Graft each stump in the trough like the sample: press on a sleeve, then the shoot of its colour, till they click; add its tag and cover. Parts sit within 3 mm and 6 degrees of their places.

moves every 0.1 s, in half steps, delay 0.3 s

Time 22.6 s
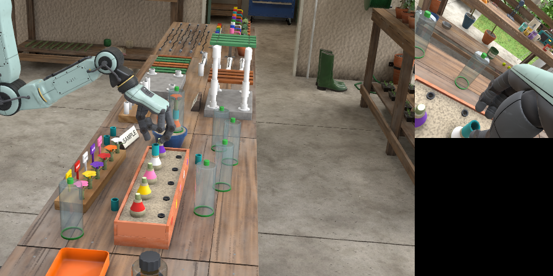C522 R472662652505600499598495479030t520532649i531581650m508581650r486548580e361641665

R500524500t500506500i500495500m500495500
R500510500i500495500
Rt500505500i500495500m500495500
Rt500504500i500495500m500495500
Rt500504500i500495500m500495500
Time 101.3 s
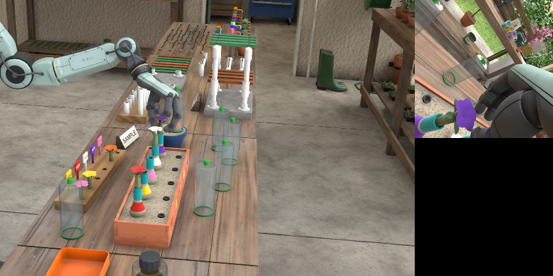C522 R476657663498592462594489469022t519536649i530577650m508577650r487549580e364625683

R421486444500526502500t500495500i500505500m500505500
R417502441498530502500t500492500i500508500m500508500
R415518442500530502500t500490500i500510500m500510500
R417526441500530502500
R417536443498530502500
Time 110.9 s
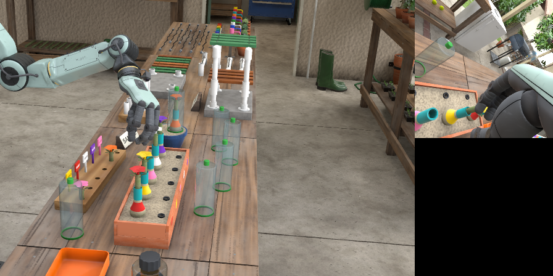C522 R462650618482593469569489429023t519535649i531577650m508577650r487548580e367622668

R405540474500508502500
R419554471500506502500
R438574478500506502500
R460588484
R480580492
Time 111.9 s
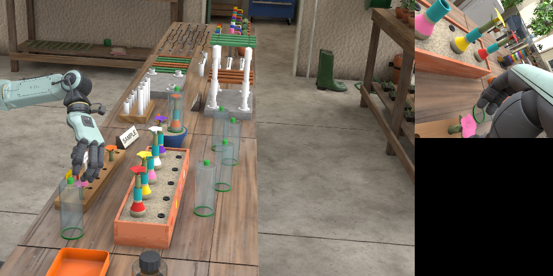C522 R425676613478593471562490422046t519524649i531589650m508589650r487548580e333638672

R500526500
R498550500500502500500t500503500i500499500m500498500
R498558500t500507500i500496500m500495500
R500552502
R500536500t500505500i500496500m500495500
R500514500t500505500i500496500m500495500
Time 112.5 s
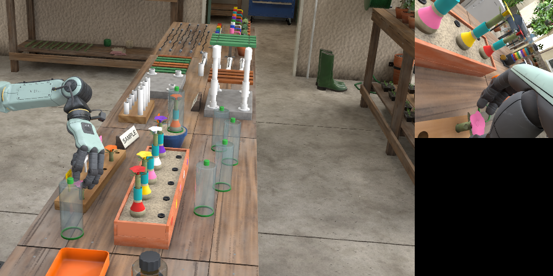C522 R425681613478593471562490422046t519524649i531589650m508589650r487548580e332638672

R500502500500500500500t500504500i500496500m500495500
Rt500505500i500496500m500495500
Rt500504500i500496500m500495500
Rt500504500i500496500m500495500
Rt500505500i500496500m500495500
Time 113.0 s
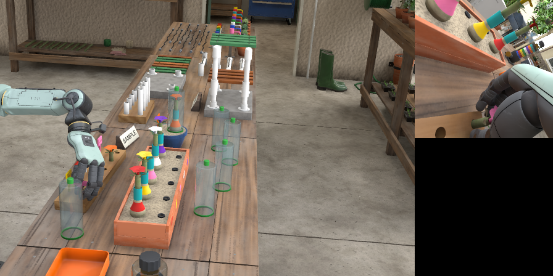C522 R424691613478593471561490422028t520534649i531582650m508580650r487548580e332638672

Rt500505500i500496500m500495500
Rt500505500i500495500m500495500
Rt499505500i500495500m500495500
Rt499500500i500495500m500498500
Ri500495500m500500499
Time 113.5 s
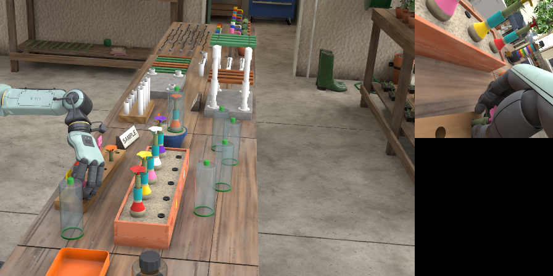C522 R424691613477593471562490422014t520541649i531576650m508572650r487548580e332638672

R500498500t500500499i500495500
R500486500i500495500
R500472500i500494500
R502462500t500506498i500499499m500498499r500500499
R507456503t501510498i499499499m499497499r500500496
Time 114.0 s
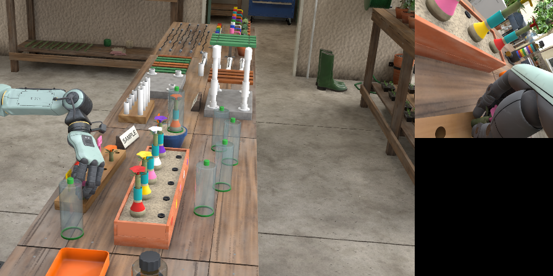C522 R424691613477593471562490422009t519542649i531569650m508570650r487548580e332638672

R526446507t501510498m499496499
R548440515500498500500i499497499r500500496
R567442521m500495498r500500497
R578450525500498502500r500500497
R585452526r500500497
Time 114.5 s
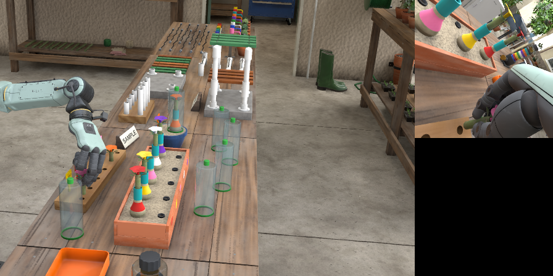C522 R427680614478593471562490422005t520545648i531566650m508571650r487548577e334638672

R587452527500498500500r500501497
R585452528500496500500
R585454526r500501497
R583456526500498498500
R576460523500498498500t500508497m500494497r500501498
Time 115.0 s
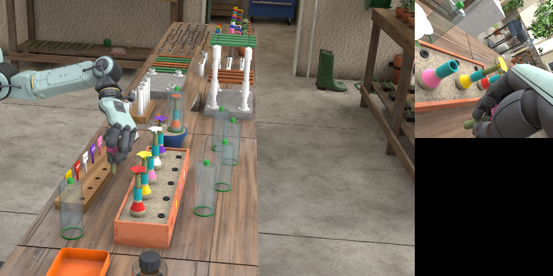C522 R448665621478593470563491423004t520545649i531566650m508571650r487549572e355630671

R557474517t500509497i499496498m500493497r500502499
R537490511t500510497i499495498
R517500505502498498500i499496498r500501499
R504500501t500507498i499498499m499495498
hold
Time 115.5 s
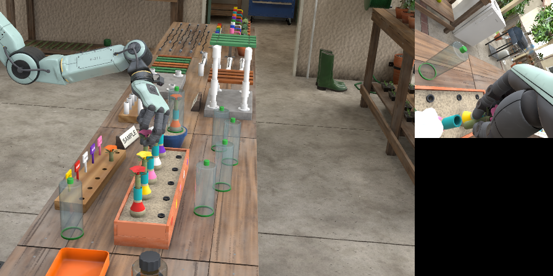C522 R468655627478593470564490424004t520545648i531566650m508570650r487550568e374617672

R498498500500500500500
R500500500
hold
R500502500
R498512502
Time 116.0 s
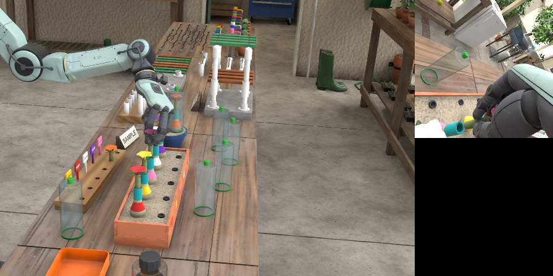C522 R471655628479593470565491425004t519545648i530565649m507570650r487552567e376616673

R499524504
R499530504502500500500
R498530502
R500518500
hold
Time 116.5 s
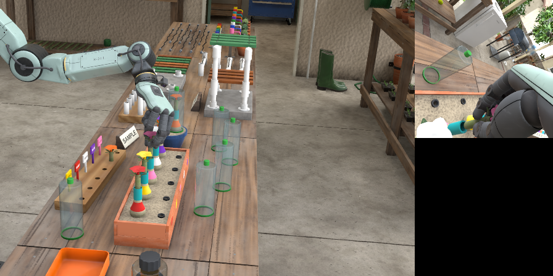C522 R471657629479593470565491425004t519545648i530565649m507570650r487552567e375616673

R500500500
hold
Rt500509497m500493497
R500508500t501516494i499494498m500490495r500500501
R498516500t501519493i499492497m500488494
R496522501t502520492m500487494
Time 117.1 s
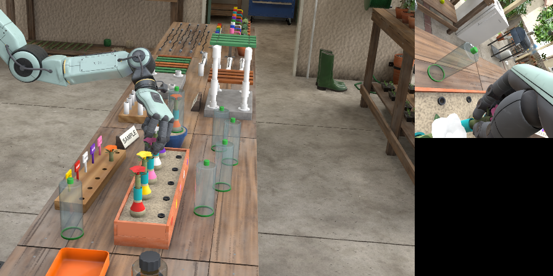C522 R471662629479593471565491424004t519545648i530565649m507570650r487552567e375616673

R496528501t502523491i498492497m499486494
Rt503525490i498491497m499484493r500500499
R498524498t504526489i498491496m499483491
Rt505527488i498490495m500485493
hold
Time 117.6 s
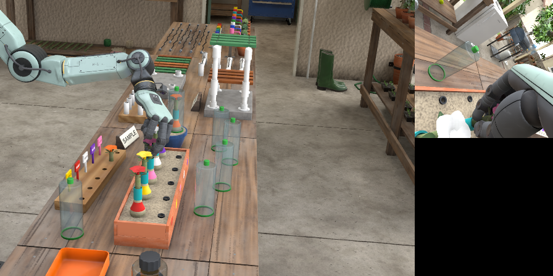C522 R471663629480593470565490424001t518547647i530563648m508571649r487552568e375616673

R500520498
R502512500
R504502499t503520492i498493497m499488495
R504500499t501507498i499497499m500496498
Rt499500500i500501500m500500499
Rt500499500m500501500
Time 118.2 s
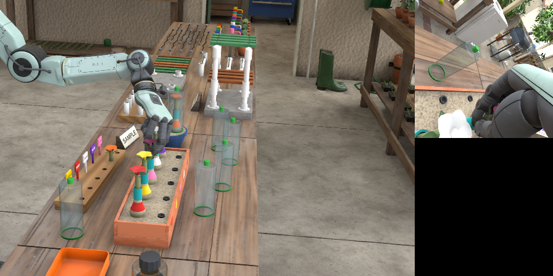C522 R471663629479593470565490424000t518548647i531562648m508571650r487552567e375617673

Ri500502500
Rt500500499i500502500m500500499
Rt500498499i500504500m500502499
Rt501493500i501510501m500507500r500499503
Rt502487501i500514502m500510500r500499506
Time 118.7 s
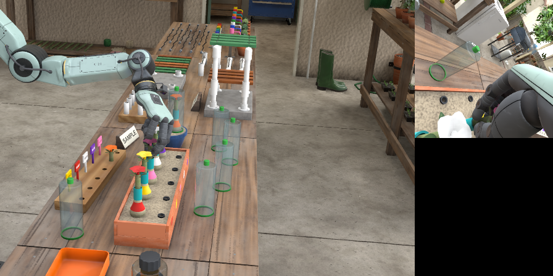C522 R471663629479593471565491424005t518545648i531563648m508574650r487552567e375616673

Rt501486501i500515501m500510500r500499506
Rt501487501i499514501m500510500r500499507
Rt500491501i500510501r500499506
Ri500506500m500503500r500498505
Rm500499500
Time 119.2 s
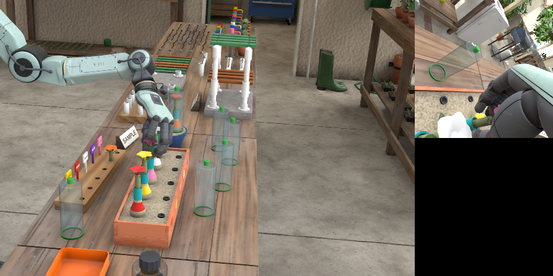C522 R471663629479593471565491424029t519533648i531578649m508584649r487550573e375616673

Ri500501500m500499500
hold
R500498500
R500482500
R500466500
R500456500
R498452500
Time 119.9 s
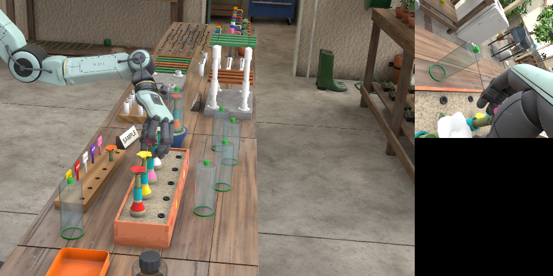C522 R471663629479593471565491424046t519524649i531589650m508589650r487548579e375616673

R494450501500498500500
R486454503498496500500
R465466509498488502500
R442478514497480505500t500502500i500498500
R424490517497474505500t500505500i500495500m500496500
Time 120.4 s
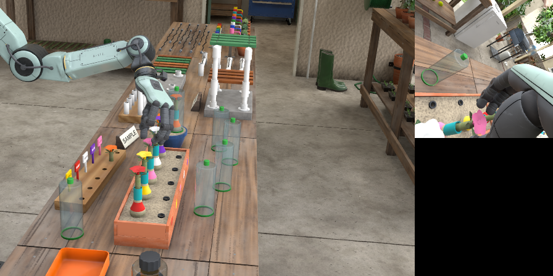C522 R471651629480593471565491425046t519524649i531589650m508589650r487548579e375616673

R416502519497470505500t500508500i500492500m500492500
R410512518495468505500t500510500i500490500m500490500
R406520519495468505500t500510500i500494500m500490500
R402526522495468507500t500504500i500494500m500495500
R402532522495468505500t500504500i500496500m500496500
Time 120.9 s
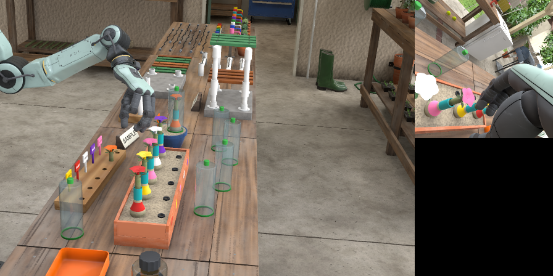C522 R457646632483592465577491437040t519527649i531585650m508586650r487548579e359628674

R406544519495468505500t501507498i499494499m500497499r500500499
R410556518495470505500t500501500i500498500m500499500r500500501
R424568515496474503500t500499500m500499500r500500501
R443580511498480502500
R463578507498488502500
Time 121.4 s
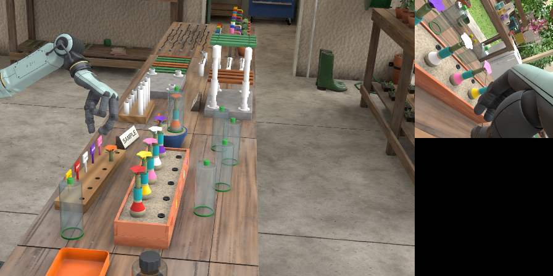C522 R429653638493589456594491468016t520539649i531574650m508574649r487548579e326640676

R482562504498494500500
R495538503
R500516500
hold
hold
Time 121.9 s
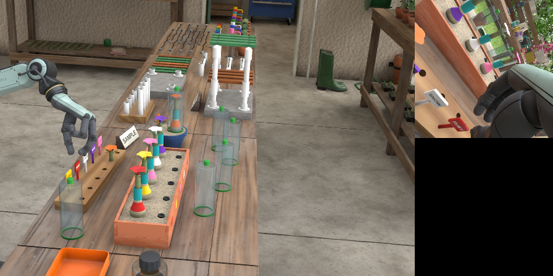C522 R416672640499588452598492484016t520538649i531573650m508573649r487548580e302641679

R500500500
R498512502
R498526502502500500500
R498532502
R500530500t500501500i500497499m500499500
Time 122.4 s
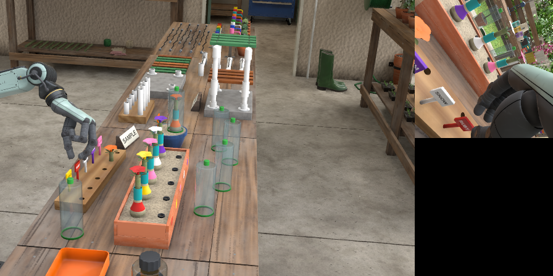C522 R416674640499588452598492484016t520538649i531573650m508573649r487548580e302641679

R500522500t500505500i500494499m500496500
R500510500i500495500
Rt500505500i500496500m500496500
Rt500504500i500496500m500496500
R500500500t500504500i500495500m500496500
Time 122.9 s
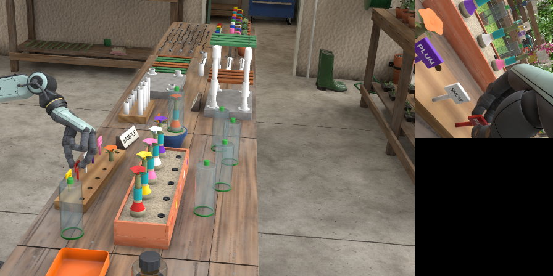C522 R415681641499588453598492484012t520540649i531570650m508572649r487548580e301641679

Rt500502500m500495500
R500498500t500502499i499499499m500500499
R500486500t501507498i499498499m500499499r500501498
R500470500t501512496i499497498m499497498r500500496
R502456498t501512496i499495498m499495498
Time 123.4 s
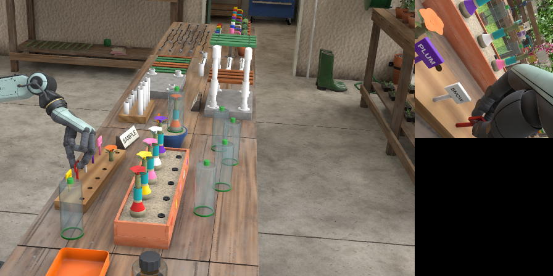C522 R415682641499588453598492484002t520544649i532565650m508566650r487548580e300641679

R503444495r500500496
R513428483500498502500t501510497i498494498r500500497
R526416466m500495498r500500497
R538418447r500500497
R548428433500498500500
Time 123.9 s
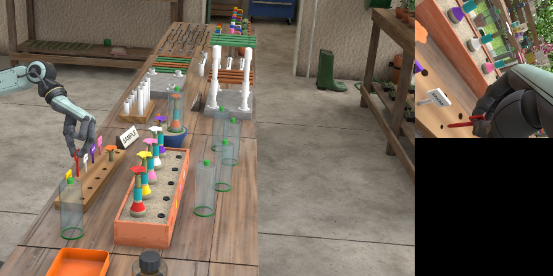C522 R416672640500588453598492484001t520546648i531565650m508567649r487548576e302641679

R554440424r500501497
R557450419
R560454421498498500500r500501497
R564456422498496500500
R567458425r500501498
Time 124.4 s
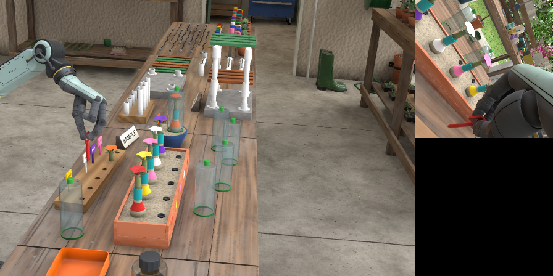C522 R427652625500589454599493486001t519546648i530565650m508566649r487549571e322640674

R571458429500498498500
R574458434500496498500r499502499
R579456437
R582458441500498498500
R585460446500496498500
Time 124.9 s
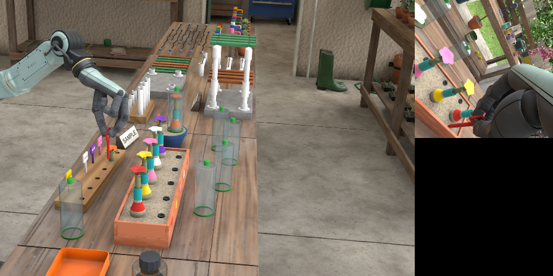C522 R447639602501588453599493489001t519546648i530565650m508566649r487551568e346632661

R588472450
R586486450500498498500
R573514459
R561542467499498496500
R543576479
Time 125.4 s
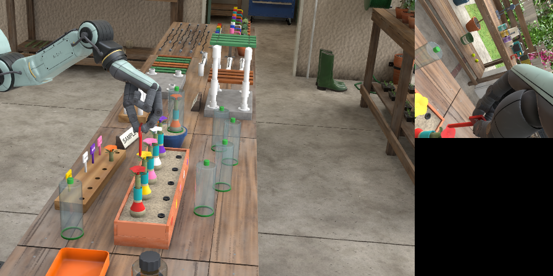C522 R470629587501589454599494491001t519546648i530565650m508566649r486552567e368616648

R528598488
R515608495498498498500
R506608501
R499592504
R497566505
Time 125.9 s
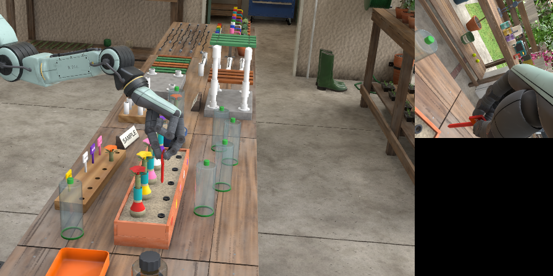C522 R483646579502589454599493492001t519546648i530565650m508566649r486552567e376607643

R499534504
R501512504
hold
hold
R496514501502500498500
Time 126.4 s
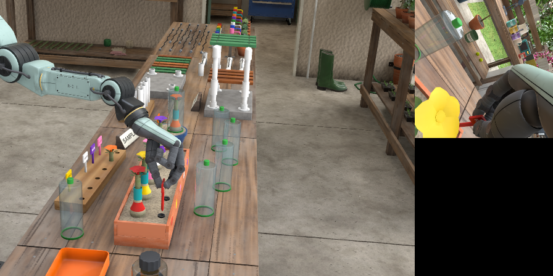C522 R483664579503588453599493492001t519546648i530565650m508566649r486552567e375608643

R494530501
R494538501
R498538500
R500538500
R500534500
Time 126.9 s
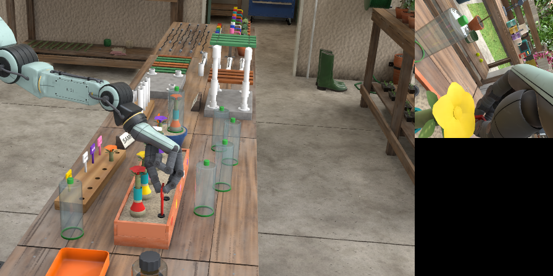C522 R483668579504588454599492492001t519546648i530565650m508566649r486552567e374609643

R500518500
hold
hold
Rt500507498i500496499m500496499
Rt500503499i500499499m500499499
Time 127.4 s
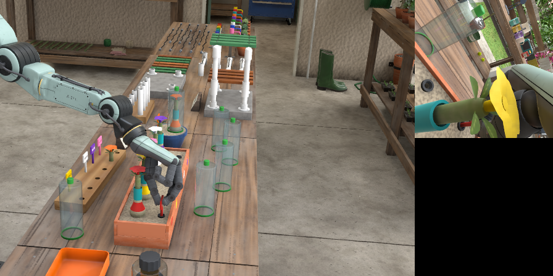C522 R483676579504588454599492492001t519546648i530565650m508566649r486552567e375607643

R500502500t500499500i500501500m500501500
hold
Rt500499500i500501500m500501500
Ri500501500m500501500
Rt500497500i500503500m500503500
Rm500503500
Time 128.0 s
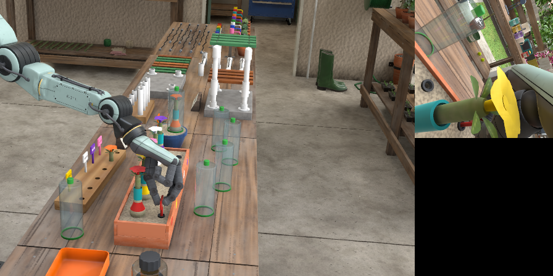C522 R483676579504588454599492492004t519544649i531566650m508568650r486552567e375607643

Ri500504500r500499503
Rr500499506
R500496502r500499506
R503480505r501499507
R506462509r501499506
R513450512r500498505
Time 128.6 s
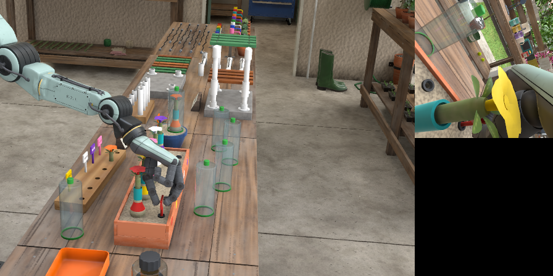C522 R483676579504588454599492492010t519541649i531570650m508571650r486551569e375607643

R517444513m500501500
R512434508t500499500
R499426504
R479422506500502500500
R462426512
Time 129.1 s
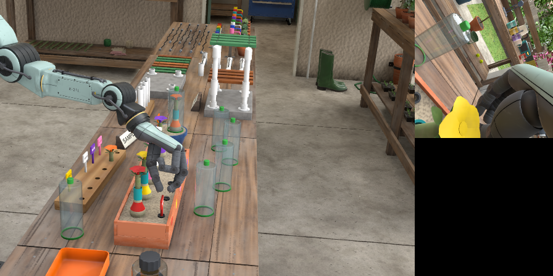C522 R485666582504588454599492493011t519541649i531572650m508571650r486548579e376608644

R444448517
R429470520500502502500t501499500i500501500m500501500
R415496523500504502500t501498500i500502500m500502500
R404516528500504502500
R399530535500504502500t500499500
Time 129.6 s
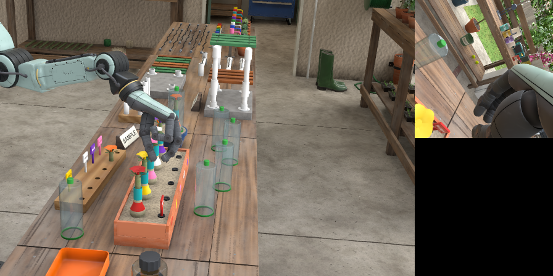C522 R478646585504588453599491492012t519540649i531572650m508572650r486548579e370614647

R402534540500504502500
R405534546500504502500
R408536551
R412536559500504502500
R415534562
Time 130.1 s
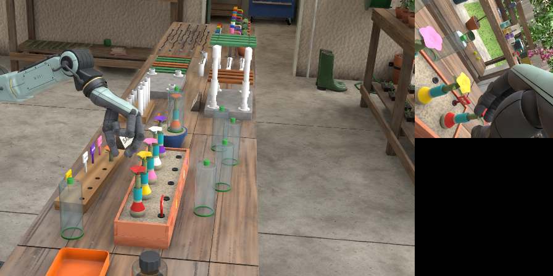C522 R453650593503588453599491489016t520539649i531573650m508574650r486548579e349630656

R418536568498504502500
R422538571
R426546570500504502500
R431556565
R450558547
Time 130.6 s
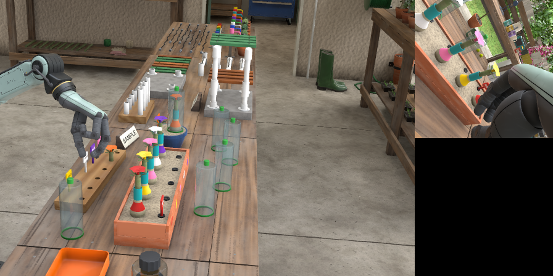C522 R429658609502588453599491486016t520539649i531574650m508574650r486548579e325640670

R473552526
R488536511
R496516503
hold
hold
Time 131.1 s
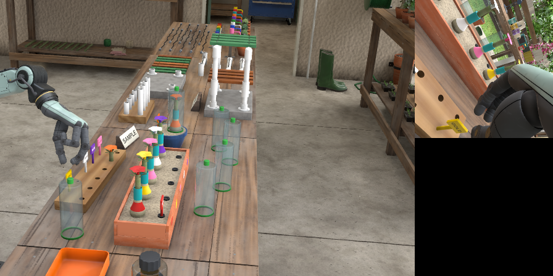C522 R414671623500588453598491485016t520539649i531574650m508574650r486548579e304641680

R500514500500502502500
R500528500
R500534500
R500532500t500502500i500499500m500498500
R500520500t500505500i500495500m500495500
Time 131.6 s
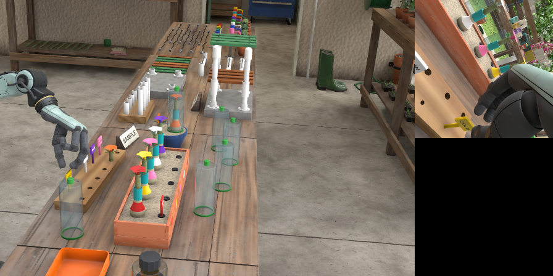C522 R413675624499588453598492484016t520539649i531574650m508574650r486548579e303641680

R498510500
Rt500504500i500495500m500495500
Rt500504500i500495500m500495500
Rt500504500i500495500m500495500
Rt499500500i500494500m500495500
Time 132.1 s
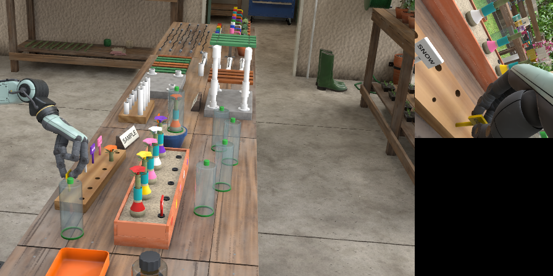C522 R413682624499588453598493484010t520542649i531571650m508571650r486548579e302641680

R500498500t500504499i499498499m500499499
R500486500t501509497i499498498m500498498r500501497
R500470500t501513495i499497497m499496497r501500496
R502454500i499496498
R504442501i499494498m499494497r500500497
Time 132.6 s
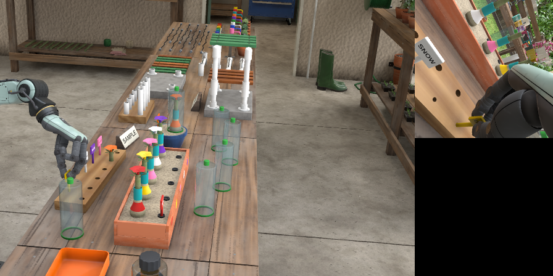C522 R413682624499588453598492484002t519544649i531565651m508565651r486548579e302641680

R516422501t501510497r500500497
R530406498500498500500r500500497
R551408498m500495498r500501497
R569418498500498502500r500501497
R587432497500498502500
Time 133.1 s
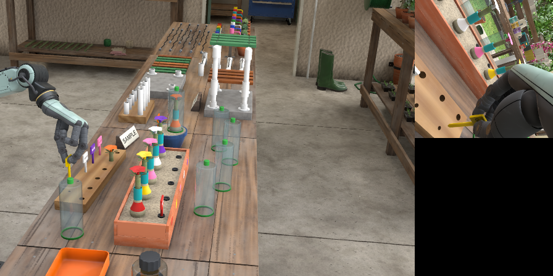C522 R414668624499588453598492484000t520546648i531566650m508565649r487549574e306641679

R597444495500498500500r500501497
R598450492500496500500
R597452487500496500500
R598452478500496498500r500501499
R596454472500496498500
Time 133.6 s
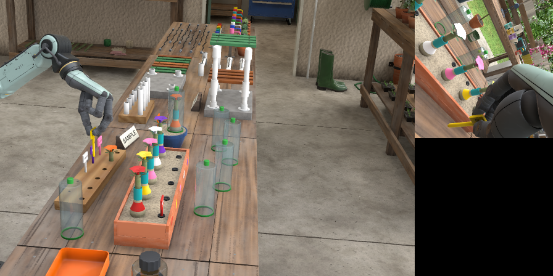C522 R434647623500588453599493486000t520546648i531565650m508566650r487550569e332638671

R593454463500496498500
R591456455500496498500
R586466452500496498500
R580480451500496498500
R569510458
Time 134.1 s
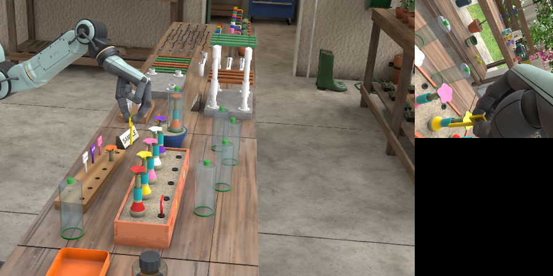C522 R461634617501588453599494489000t520546648i531565650m508566650r487551567e359627663

R554542465500498498500
R538578474
R523600483499498496500
R511612492
R502610498
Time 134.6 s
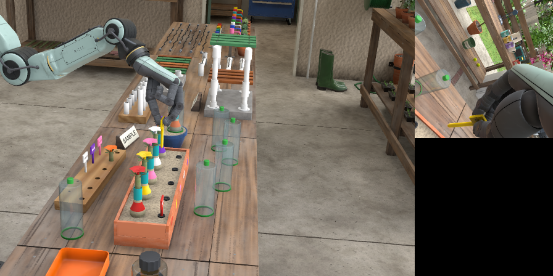C522 R482633605501588453599494491000t520546648i531565650m508566650r487551567e375613656

R498592500500498498500
R498566500
R496536501
R496514501
hold
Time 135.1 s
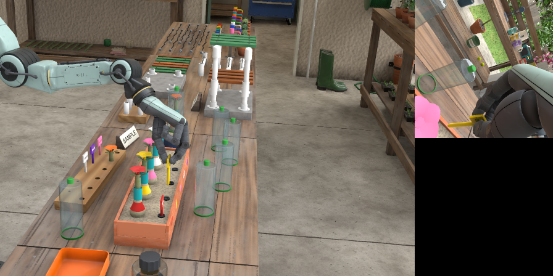C522 R486659603502588453599493492000t520546648i531565650m508566650r487551567e373615656

hold
hold
R496510501498498498500
R494520501497494496500
R494526501
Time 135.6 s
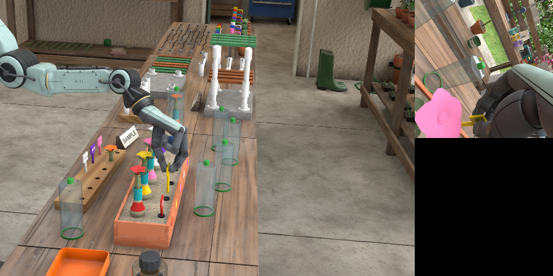C522 R485664603503588453599493493000t520546648i531565650m508566650r487551567e372616656

R496528499498498498500
R498532498
R500532500
R500528502
R500526502
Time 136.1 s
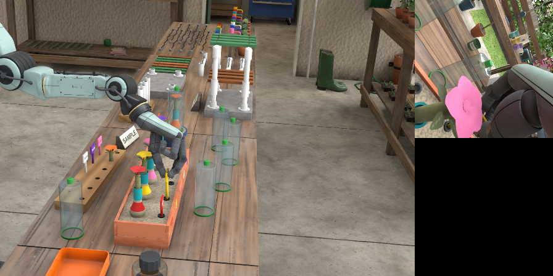C522 R484669603506587451599491496000t520546648i531565650m508566650r487551567e369618657

R498516500
hold
hold
R500500500t501505499i499497499m500497499
Rt499500500i500499500m500499500
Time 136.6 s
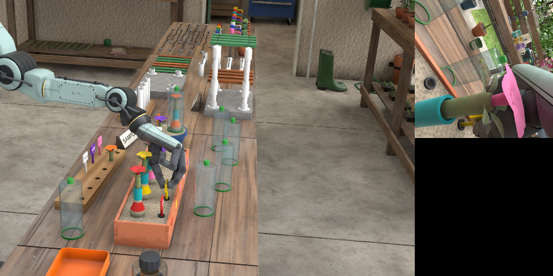C522 R484676603506587451599491496000t520546648i531565650m508566650r487551567e369618657

Rt500499500i500501500m500501500
hold
Rt500500499i500502500m500502500
Rt500499500
Rt500497500i500503500m500503500
Ri500503500r500500501
